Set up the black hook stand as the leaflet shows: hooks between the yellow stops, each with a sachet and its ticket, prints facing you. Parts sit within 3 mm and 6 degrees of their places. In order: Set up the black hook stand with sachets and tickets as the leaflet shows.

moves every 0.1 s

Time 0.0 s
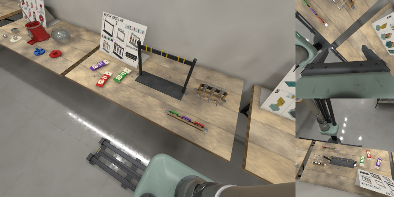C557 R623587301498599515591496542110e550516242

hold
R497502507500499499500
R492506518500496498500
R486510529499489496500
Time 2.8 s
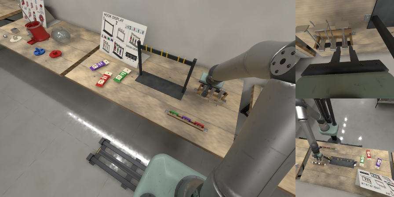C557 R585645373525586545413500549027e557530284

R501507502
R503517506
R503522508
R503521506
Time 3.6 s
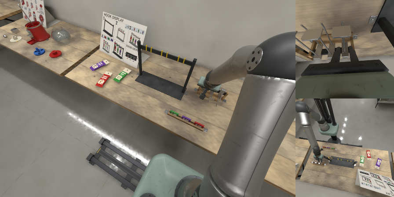C557 R587655376525586545413500549027e555536293

hold
hold
hold
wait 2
R500489500
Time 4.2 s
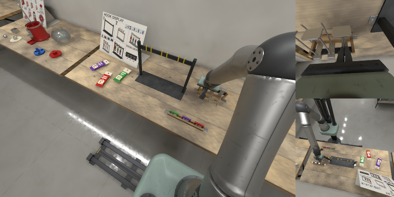C557 R587655376525586545413500549003e555536293

R499477500e514489481
R499468498502500499500
R496465497502500499500
R488462492501500498500
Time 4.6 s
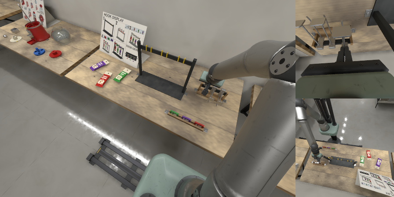C557 R586642376526585547413500549003e558530283

R482460486500501497500
R474461483499501497500
R470464483498500498500
R468467483498500498500
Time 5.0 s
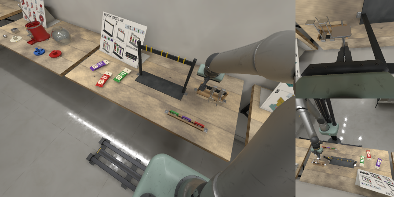C557 R575625369530584546413504549003e551522269

R466468484498500498500
R464469488498499498500
R463469492498498499500
R461469497498498500500
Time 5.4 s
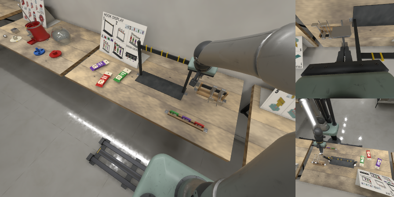C557 R559610363531584544413507548003e544518257

R461469503
R463470513499499502500
R466473521499499504500
R474479529500501505500
